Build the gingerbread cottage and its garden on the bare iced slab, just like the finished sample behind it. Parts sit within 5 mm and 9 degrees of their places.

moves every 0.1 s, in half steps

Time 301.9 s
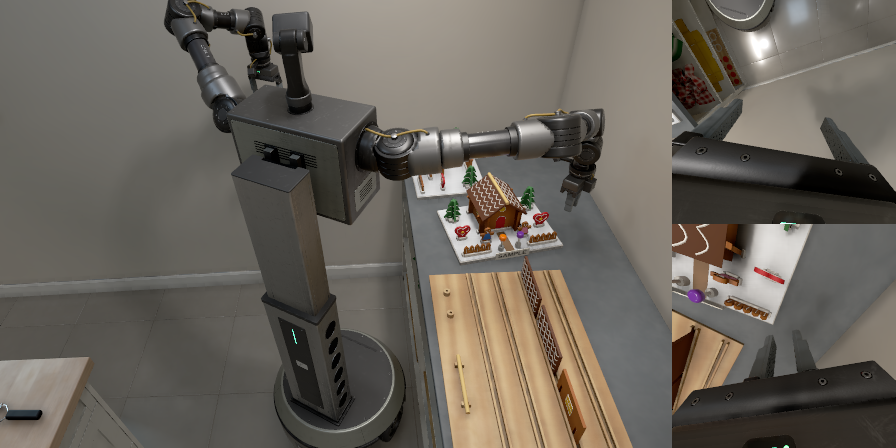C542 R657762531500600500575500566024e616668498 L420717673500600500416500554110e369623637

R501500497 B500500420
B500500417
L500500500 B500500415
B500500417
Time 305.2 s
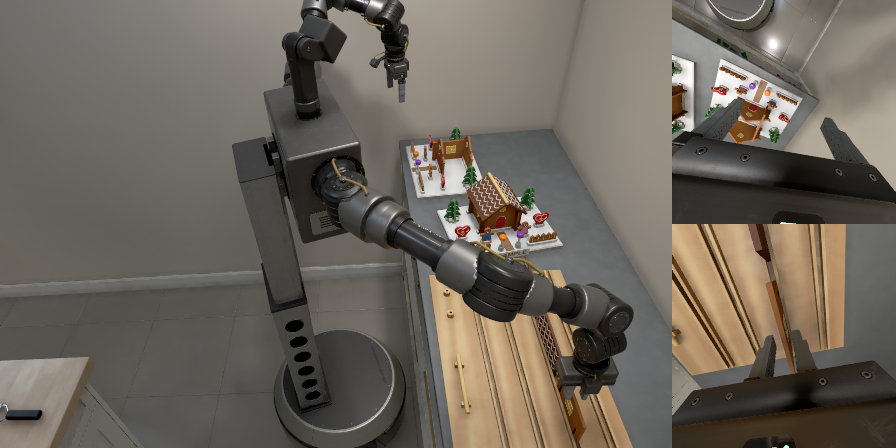C542 R610773389501600499600499496024e555674392 L534717657500600500475500597110e477623665

R500540500
R500530500
R500516500
hold
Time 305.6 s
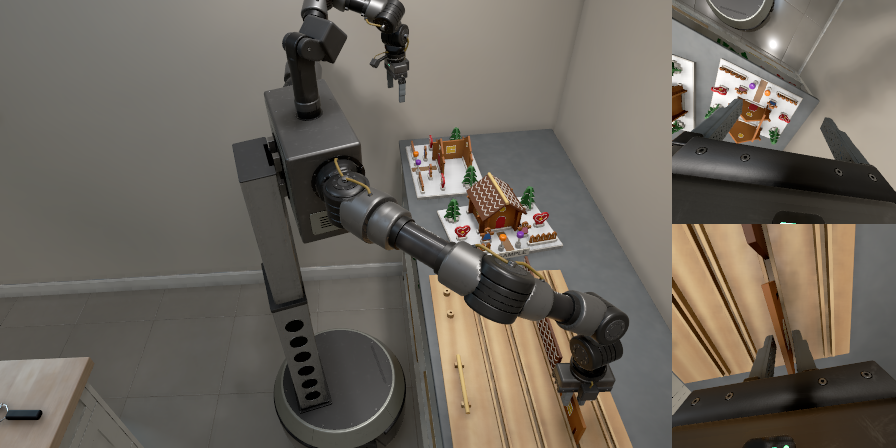C542 R610779389501600499600499496024e556677394 L534717657500600500475500597110e477623665

hold
R500498500500500500493
R500500500
R500500500
hold
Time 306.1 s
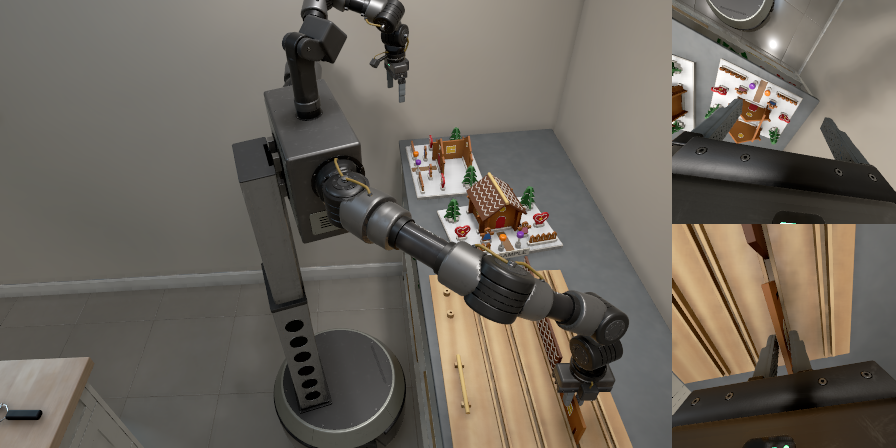C542 R610779389501600499600499496017e556677394 L534717657500600500475500597110e477623665

R500500500500500500493
hold
R500500500500500500497
hold
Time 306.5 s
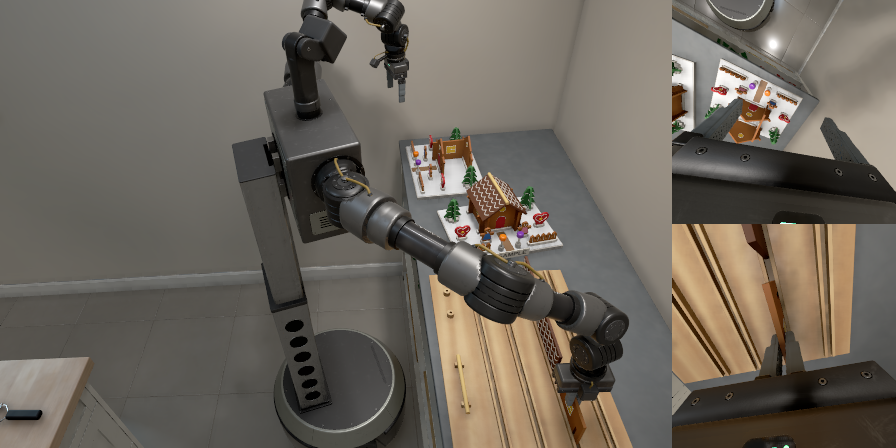C542 R610779389501600499600499496007e556677394 L534717657500600500475500597110e477623665

R500498500500500500497
hold
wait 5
R499500498
hold
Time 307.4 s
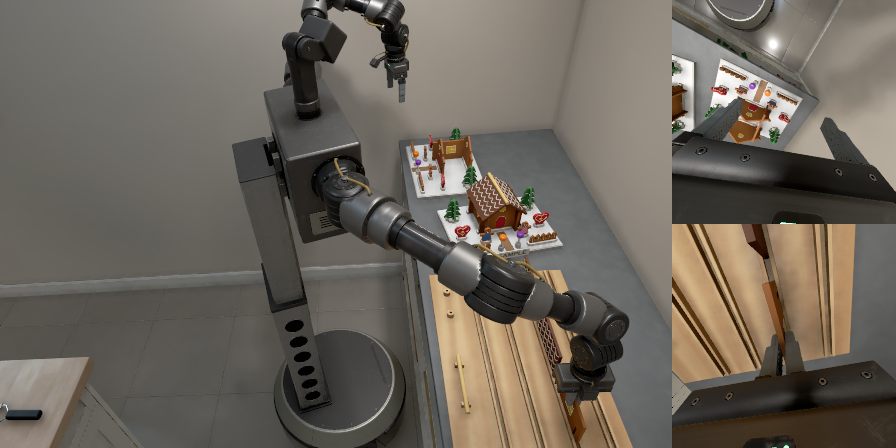C542 R610779389501600499600499496007e556677394 L534717657500600500475500597110e477623665

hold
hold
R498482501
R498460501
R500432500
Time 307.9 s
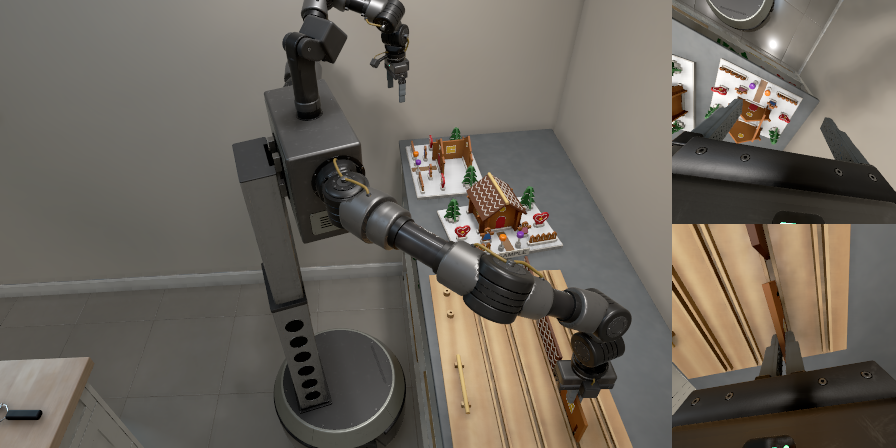C542 R610776389501600499600499496007e555675392 L534717657500600500475500597110e477623665

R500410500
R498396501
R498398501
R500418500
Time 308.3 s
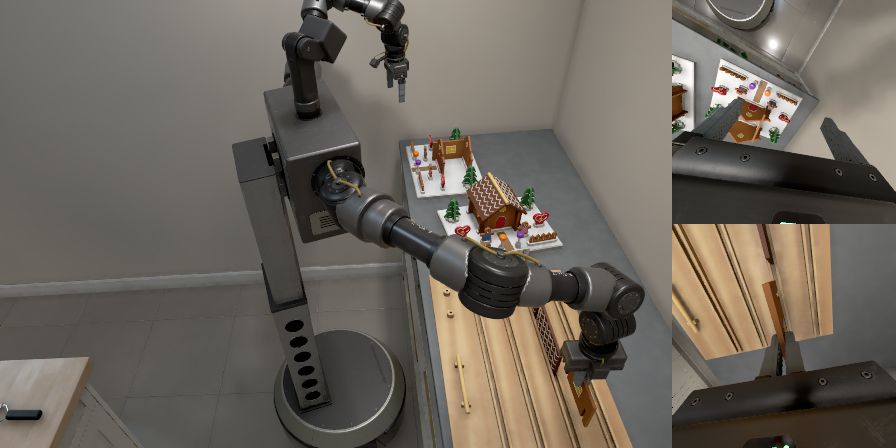C542 R610755389501600499600499496007e551667389 L534717657500600500475500597110e477623665

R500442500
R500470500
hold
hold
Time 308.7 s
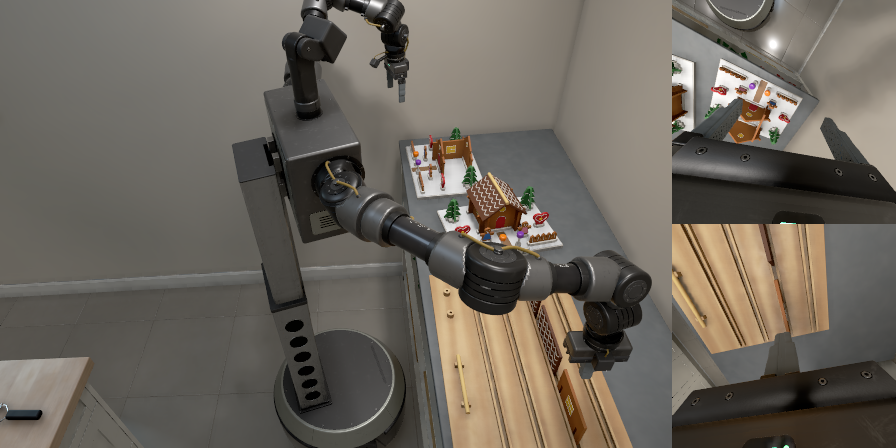C542 R610749389501600499600499496000e551664389 L534717657500600500475500597110e477623665

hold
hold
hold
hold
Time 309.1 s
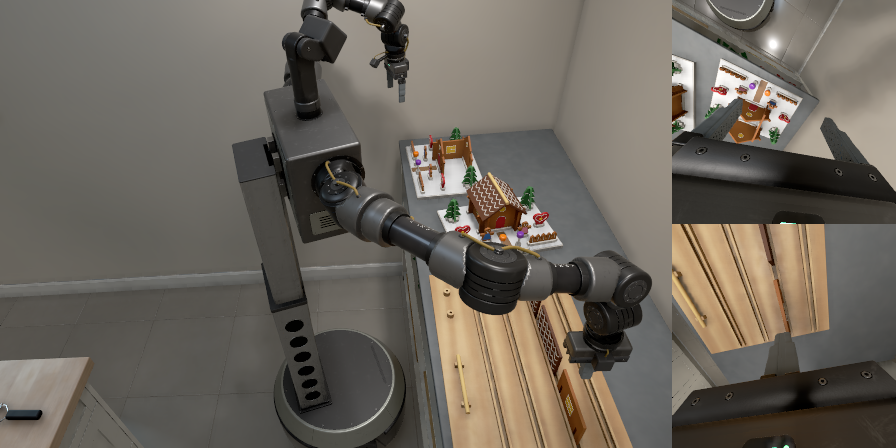C542 R610749389501600499600499496000e551664389 L534717657500600500475500597110e477623665

hold
hold
R500518500
R500540500500500500524
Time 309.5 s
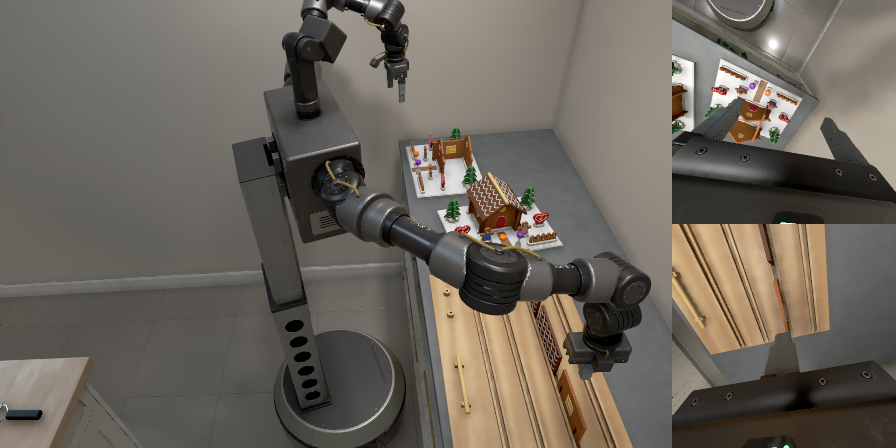C542 R610752389501600499600499496000e551664389 L534717657500600500475500597110e477623665

R502568499
R502582499
R502578499
R500556500
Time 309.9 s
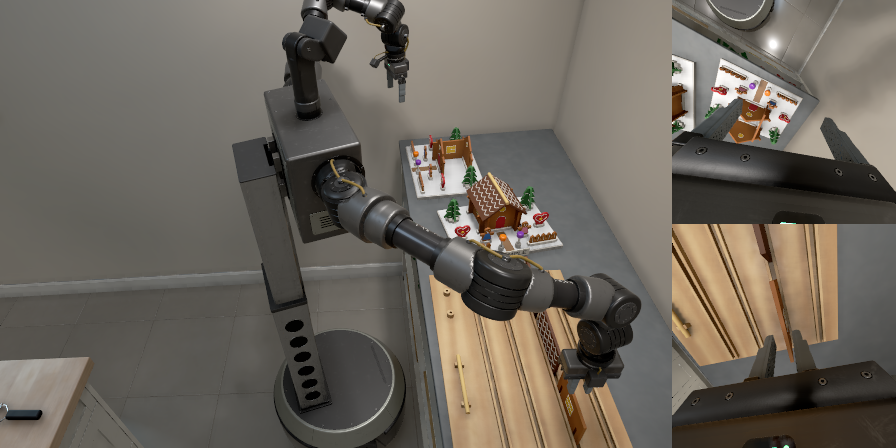C542 R610766389500600499600500496024e554671391 L534717657500600500475500597110e476623665

R500528500
R498508501500500500500
R500500500
hold
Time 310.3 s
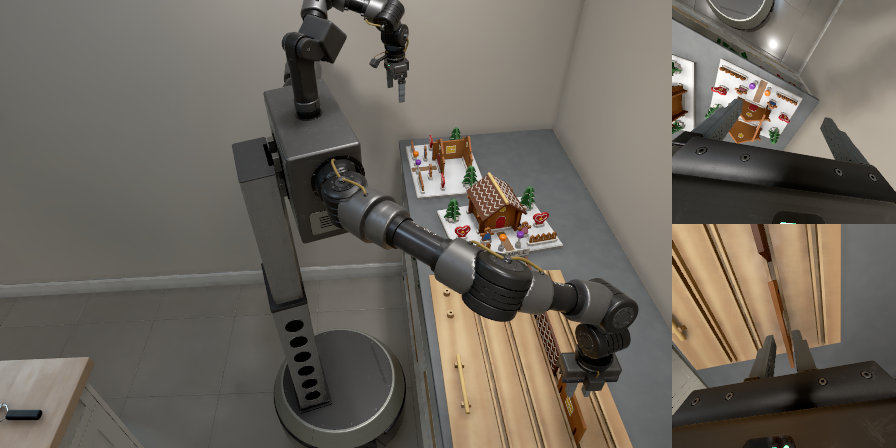C542 R610769389500600499600500496024e554672392 L534717657500600500475500597110e477623665

R500500500
hold
R500502500
R499510498502500499500
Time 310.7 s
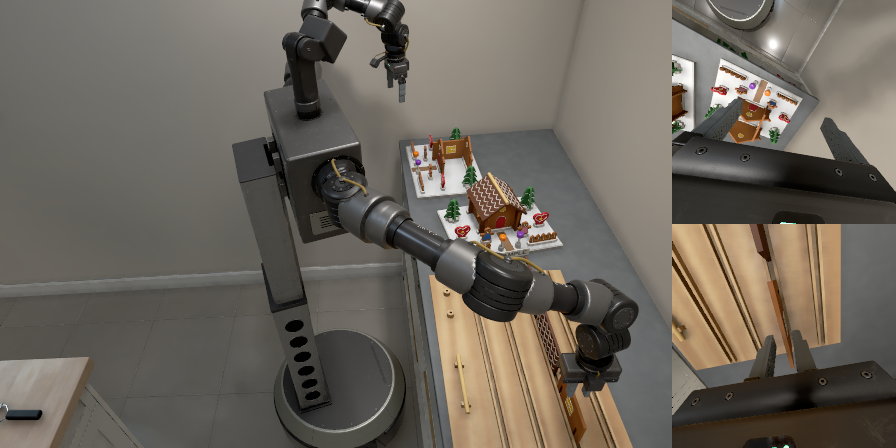C542 R610769389500600499600500496024e554673392 L534717657500600500475500597110e477623665

R497522499
R497536499
R501546502
R502542499
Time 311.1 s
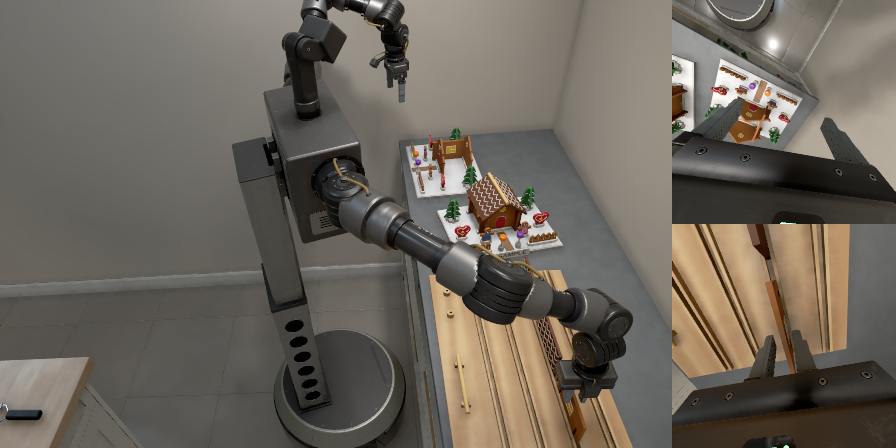C542 R610777389500600500600500496024e555676392 L534717657500600500475500597110e477623665

R502530499
R500514500
hold
hold
